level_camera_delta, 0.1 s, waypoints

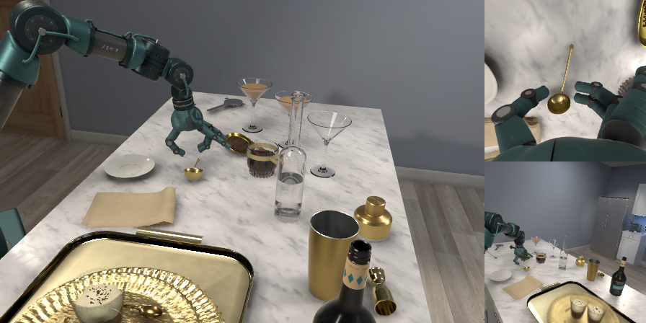R -130 586 1179, 16 99 3, 96 -16 23, 39, tips 0 -35 132, 35 102 129, 12 22 131, -12 21 130, -35 102 129. Camera 645, 1 46 89, 100 -3 0

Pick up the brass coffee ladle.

R501499503495504496494t500506496i500499501m500499500r500499500l500500501
